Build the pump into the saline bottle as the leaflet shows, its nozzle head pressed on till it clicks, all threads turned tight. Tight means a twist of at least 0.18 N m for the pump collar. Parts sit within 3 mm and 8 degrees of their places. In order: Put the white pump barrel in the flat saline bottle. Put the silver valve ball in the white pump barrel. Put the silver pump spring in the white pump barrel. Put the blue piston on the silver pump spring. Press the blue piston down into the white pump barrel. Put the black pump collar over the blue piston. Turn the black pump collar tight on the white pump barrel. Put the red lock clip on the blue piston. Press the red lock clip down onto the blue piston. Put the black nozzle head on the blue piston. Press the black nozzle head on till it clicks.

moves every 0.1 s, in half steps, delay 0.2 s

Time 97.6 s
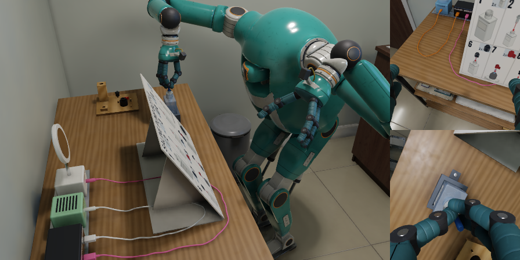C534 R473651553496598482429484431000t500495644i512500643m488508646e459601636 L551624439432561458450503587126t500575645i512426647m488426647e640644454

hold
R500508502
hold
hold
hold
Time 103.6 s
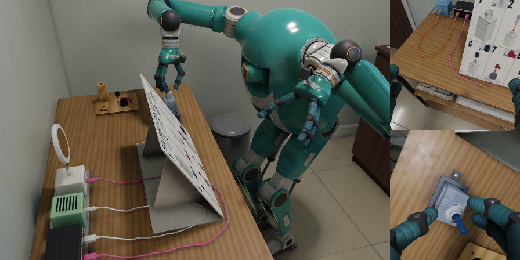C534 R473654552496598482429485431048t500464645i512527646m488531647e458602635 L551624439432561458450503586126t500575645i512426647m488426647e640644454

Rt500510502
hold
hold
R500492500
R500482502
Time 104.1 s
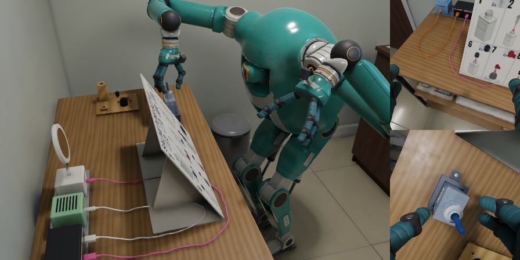C534 R473654552496598482429484431058t500461646i512536646m488537647e458602636 L551624439432561458450503586126t500575645i512426647m488426647e640644454

R496470502
R490464505500502498500
R473470515502506498500
R455484524504508498500e507490520
R434504535506512496500e508496532
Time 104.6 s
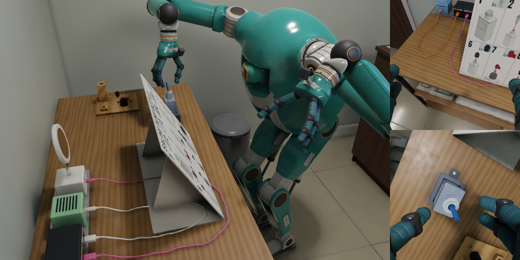C534 R471647553496598482428485432057t500462646i512536646m488537647e459600636 L551624439432561458450503587126t500575645i512426647m488426647e640644454

R420520542508516496500
R414532546508518496500
R414536544508518496500
R414542546508516498500
R416546544508516498500
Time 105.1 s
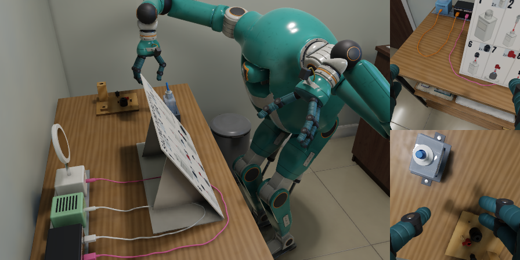C534 R454650563498599488420491440057t500462646i512536646m488537647e461601644 L551624439432561458450503587126t500575645i512426647m488426647e640644454

R420550542508518498500
R424554540508518498500
R432558535508516498500
R445556527506514500500e496518494
R465544518504510500500e498510496
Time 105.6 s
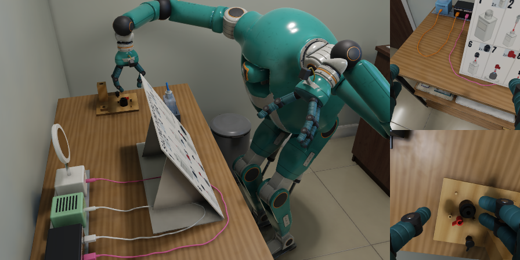C534 R429664576500600497411498455057t500462646i512536646m488537647e460607646 L551624439432561458450503587126t500575645i512426647m488426647e640644454

R481530511504506500500
R492516504
hold
hold
hold
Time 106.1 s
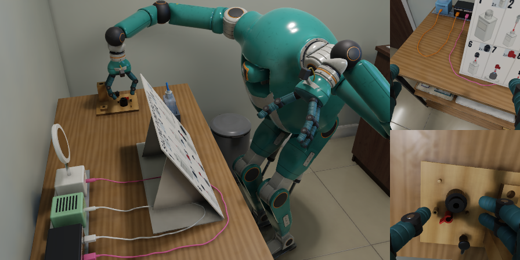C534 R422673579500600500408500461057t500462646i512536646m488537647e459610644 L550624439432561458450503587126t500575645i512426647m488426647e640644454

hold
R500510500t500504500i500496500m500496500
R502520500t500505500i500495500m500495500
R502530500t500505500m500495500
R502532500t500505500i500495500m500495500
R500528500t500505500i500495500m500495500
R500518500t500506500m500495500
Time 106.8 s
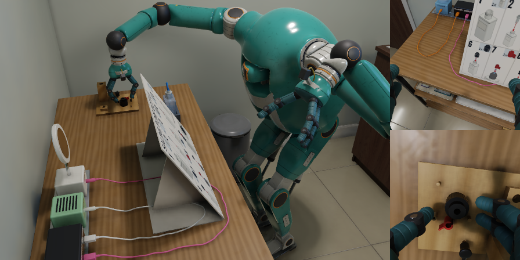C534 R423678579500600500408500461049t500466646i512532646m488532647e459612644 L551624439432561458450503586126t500575645i512426647m488426647e640644454

R500508500t500506500i500496500m500495500
Rt500506500i500496501m500495500
Rt500506500i500496501m500495500
Rt500506500i500495500m500495500
Rt500506500i500494500m500495500
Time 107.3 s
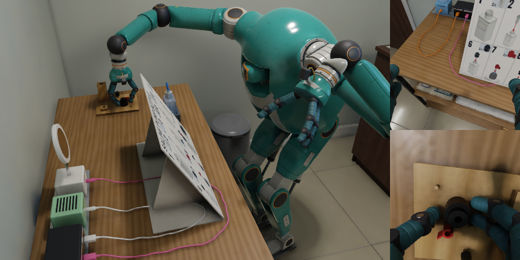C534 R423681579500600500408500461034t500474646i512526647m488526647e459614644 L551624439432561458450503586126t500575645i512426647m488426647e640644454

Rt500506500i500494500m500495500
Rt500501500i500494500m500494500
Rt500503499i500498499m500498499
Rt500506497i500496498m500496498
Rt500511496i500495498m500495498
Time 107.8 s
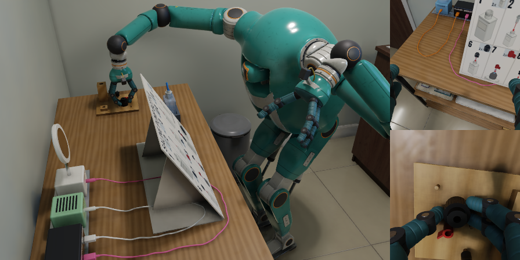C534 R423681579500600500408500461025t500479646i512521647m488521647e459614644 L551624439432561458450503587126t500575645i512426647m488426647e640644454

Ri500494498m500494498
Rm500493498
Ri500493498
R500494500
R500484500500498500500
R500470498500488500500
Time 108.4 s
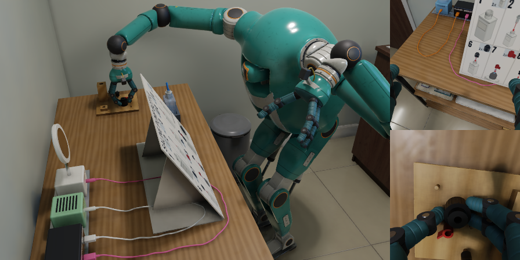C534 R423681579500600500408500461023t500481645i512521647m488521647e459614644 L551624439432561458450503586126t500575645i512426647m488426647e640644454

R502458498500474500500
R506448496500454500500
R510442493500436500500
R516440491500422500500e502472498
R523442489502418500500
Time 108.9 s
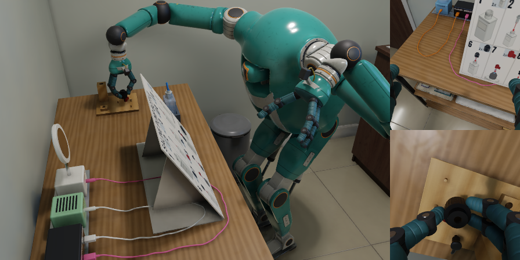C534 R423672579500600500417500444023t500481645i512521647m488521647e459610645 L550624439432561458450503586126t500575645i512426647m488426647e640644454

R525442485502416500500
R529444483500414500500
R533448482502414500500
R535450482502414500500
R537450478500414498500e501480490
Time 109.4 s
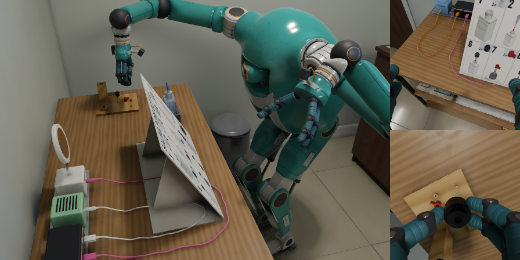C534 R430656576500600500481500402023t500481645i512521647m488521647e460604644 L550624439432561458450503586126t500575645i512426647m488426647e640644454

R539452478500414498500e501478486
R541456478502414500500e499484484
R543460476502414500500e499490482
R545460476500414500500e499488482
R547460474500414498500e499486478
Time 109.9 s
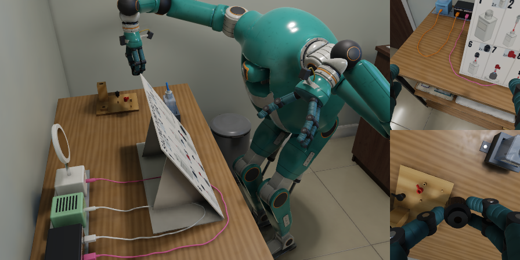C534 R441642569500600501565501424023t500481645i512521647m488521647e460600640 L551624439432561458450503586126t500575645i512426647m488426647e640644455

R547466474500416498500e501476476
R549470472500416500500e503472476
R552474471500414500500e503474476
R554484471500414498500e503476474
R554492471500414498500e501484474
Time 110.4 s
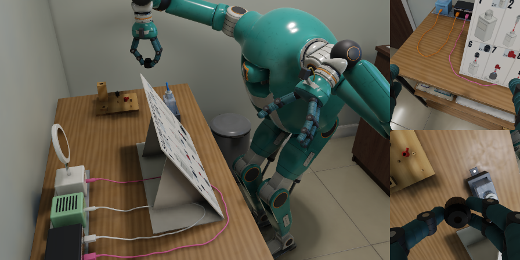C534 R454632562500600501600500495023t500481645i512521647m488521647e460594634 L550624439432561458450503587126t500575645i512426647m488426647e640644454

R551506473500414500500
R545522476500416500500
R537536480500418498500
R527546485500422498500
R516552491500430498500e492530494
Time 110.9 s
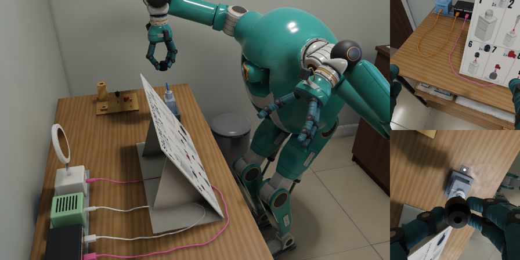C534 R468634555500600502572499569023t500481645i512521647m488521647e459593627 L551624439432561458450503586126t500575645i512426647m488426647e640644454

R508550494500450500500e494526502
R504544498500468500500e496520504
R502536500500484500500e498516502
R500528500
R498522500
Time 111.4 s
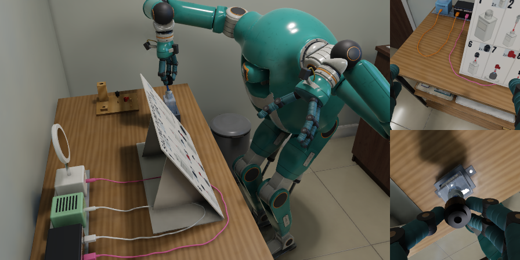C534 R471646553501600502531498595023t500481645i512521647m488521647e458600624 L551624439432561458450503586126t500575645i512426647m488426647e640644454

R500516500
R500506500
hold
hold
hold
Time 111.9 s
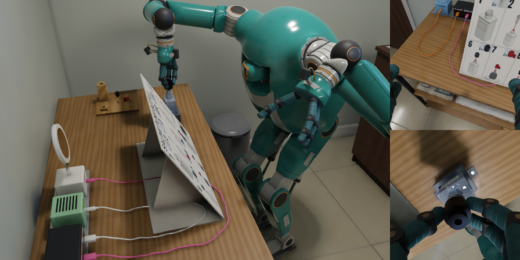C534 R471650553501600502530498595023t500481645i512521646m488521647e457603625 L551624439432561458450503586126t500575645i512426647m488426647e641644455

hold
hold
hold
hold
hold
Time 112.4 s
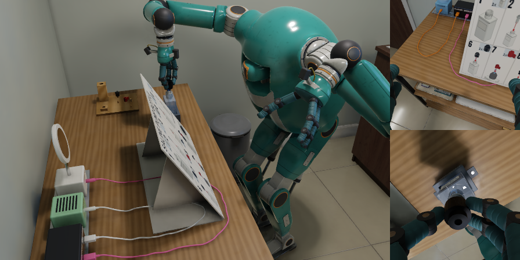C534 R471650553501600502530498595023t500481645i512521646m488521647e457603625 L551624439432561458450503586126t500575645i512426647m488426647e641644455

hold
hold
hold
hold
hold
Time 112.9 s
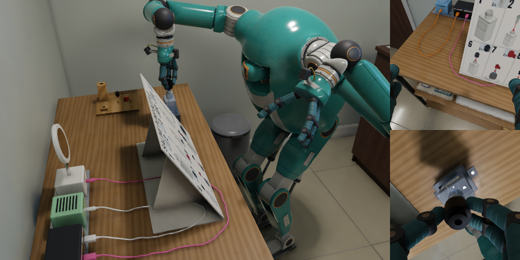C534 R471650553501600502530498595023t500481645i512521646m488521647e457603625 L551624439432561458450503587126t500575645i512426647m488426647e641644455

hold
hold
hold
hold
hold
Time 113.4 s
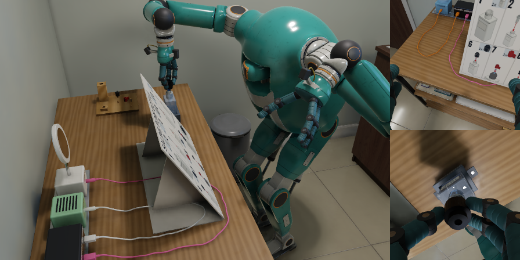C534 R471650553501600502530498595023t500481645i512521646m488521647e457603625 L551624439432561458450503587126t500575645i512426647m488426647e641644455

hold
hold
hold
R500504502500500496500
R498506502498500492500
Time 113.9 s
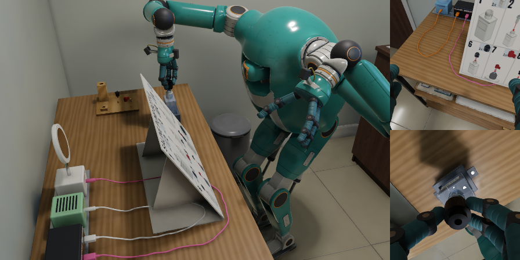C534 R471650553501600502530498595023t500481645i512521646m488521647e457603625 L551624439432561458450503587126t500575645i512426647m488426647e641644455

R498508502499502488500
R498506502499502486500
R500502500499500490500
R500502500498500492500
hold
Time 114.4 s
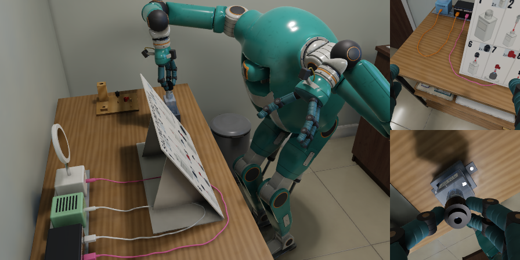C534 R471651553510600501530496595023t500481645i512521647m488521647e457605626 L550624439432561458450503587126t500575645i512426647m488426647e641644455

hold
hold
hold
hold
hold
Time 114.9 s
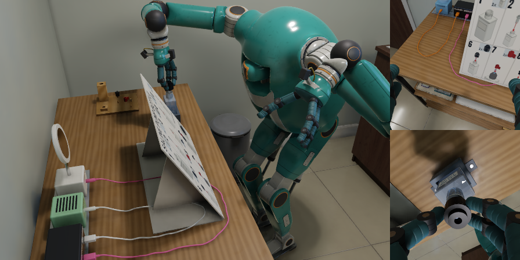C534 R471651553512599500530496595023t500481645i512521647m488521647e457605627 L551624439432561458450503587126t500575645i512426647m488426647e641644455

hold
hold
hold
hold
hold
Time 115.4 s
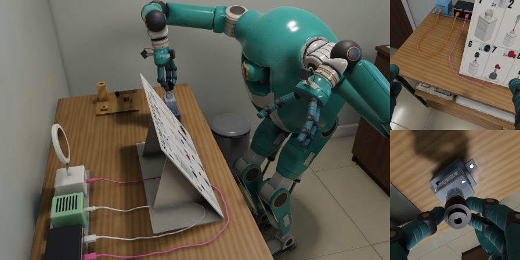C534 R471651553512599500530496595023t500481645i512521647m488521647e457605627 L551624439432561458450503587126t500575645i512426647m488426647e641644455

hold
hold
hold
hold
hold
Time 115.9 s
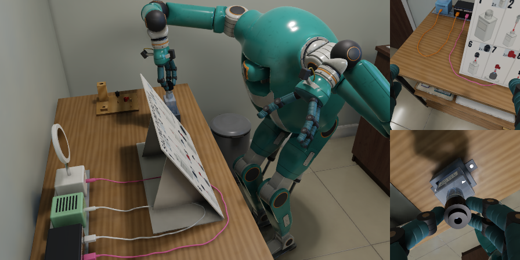C534 R471651553512599500530496595023t500481645i512521647m488521647e457605627 L551624439432561458450503587126t500575645i512426647m488426647e641644455

hold
Rt500508498m500492497
hold
hold
hold
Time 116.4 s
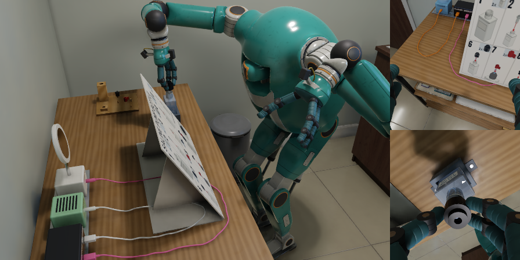C534 R471651553512599500530496595023t500481645i512521647m488521646e457605627 L551624439432561458450503587126t500575645i512426647m488426647e641644455

hold
R500500500502500502500
R498500500502500506500
R496500498501500510500
R496500498501500510500
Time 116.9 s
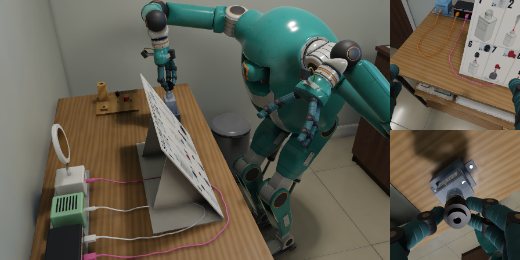C534 R471651553511599501530496595023t500480646i512520647m488521646e457605626 L551624439432561458450503586126t500575645i512426647m488426647e641644455

R498500498502500508500
R498500500502500506500
hold
hold
hold
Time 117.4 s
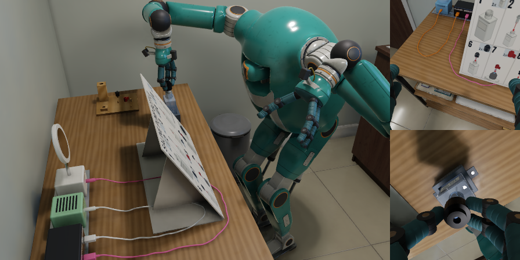C534 R470651553504600502530497595023t500480646i512520647m488520646e457604625 L551624439432561458450503586126t500575645i512426647m488426647e641644455

hold
hold
R500498500498500502500
R500496500498500504500
R500496500500500504500
hold
